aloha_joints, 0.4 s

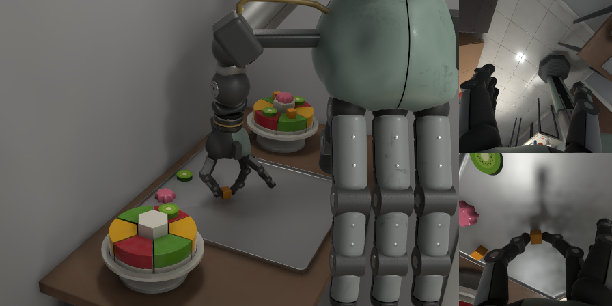R joints 76 61 -121 85 -47 -4 -84, 453 -455 32, 0 0 -100, -95 -32 0, 17, tips 0 -17 145, 23 97 133, 0 17 147, -23 97 133. L joints -11 137 23 116 -71 43 -132, 430 357 515, 0 0 -100, 0 -100 0, 126, tips 0 76 145, 23 -74 147, 0 -74 147, -23 -74 147. Torso joints 863. Base. Camera 542 699 741, -7 -88 -47, -100 6 4
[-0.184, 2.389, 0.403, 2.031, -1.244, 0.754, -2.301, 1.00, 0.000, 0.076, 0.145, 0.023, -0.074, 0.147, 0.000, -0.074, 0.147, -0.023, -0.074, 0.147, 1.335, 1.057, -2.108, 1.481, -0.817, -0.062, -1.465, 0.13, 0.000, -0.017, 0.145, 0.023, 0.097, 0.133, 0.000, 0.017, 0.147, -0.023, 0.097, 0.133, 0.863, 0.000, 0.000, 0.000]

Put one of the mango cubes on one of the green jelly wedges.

[-0.186, 2.389, 0.402, 2.028, -1.243, 0.754, -2.302, 1.00, 0.000, 0.076, 0.145, 0.023, -0.074, 0.147, 0.000, -0.074, 0.147, -0.023, -0.074, 0.147, 1.490, 1.088, -2.044, 1.607, -1.030, -0.060, -1.414, 0.01, 0.000, -0.016, 0.144, 0.023, 0.095, 0.135, 0.000, 0.014, 0.146, -0.023, 0.095, 0.135, 0.863, 0.000, 0.000, 0.000]
